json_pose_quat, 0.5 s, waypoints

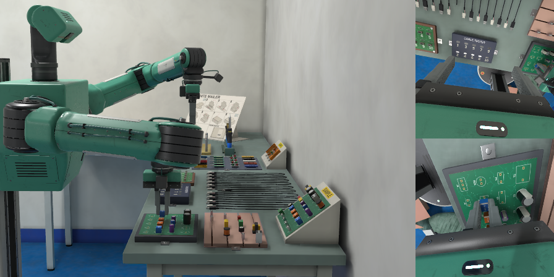R 394 -11 48, -1 -1 -100, 100 -2 -1, 14. L 482 282 291, 0 0 -100, 0 -100 0, 110. Camera 487 -1586 503, 3 99 -15, 100 -2 1
{"right": {"position": [0.394, -0.011, 0.048], "rotation": [0.001, 0.715, 0.699, -0.004], "gripper": 0.014}, "left": {"position": [0.482, 0.282, 0.291], "rotation": [0.000, 1.000, 0.000, -0.001], "gripper": 0.110}}

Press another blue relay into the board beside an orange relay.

{"right": {"position": [0.394, -0.012, 0.039], "gripper": 0.000}, "left": {"rotation": [0.000, 1.000, 0.000, 0.000]}}
